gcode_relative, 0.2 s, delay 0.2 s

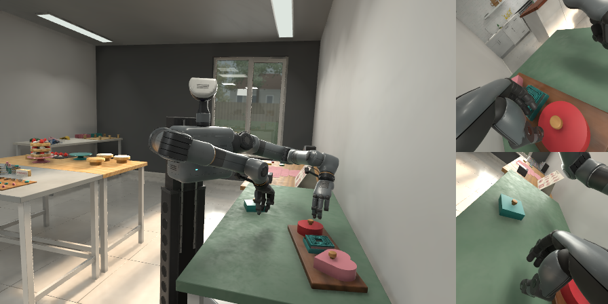R 339 127 97, -1 -1 -100, -32 95 0, 33, tips 16 22 123, 26 71 125, 6 71 125, -13 40 67. L 524 261 114, 1 1 -100, -44 90 0, 32, tips 17 -22 123, 26 -71 124, 6 -71 125, -13 -40 66. Base. Camera 1103 -687 481, -77 62 -13, 62 78 5

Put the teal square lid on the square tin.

T1 G91 G1 X-45.3 Y34.9 Z-1.8 A-0.1 B-0.3 C5.8 S33.4
T2 G91 G1 X6.9 Y-0.6 Z0.2 A-0.2 B-0.2 C13.1 S32.3
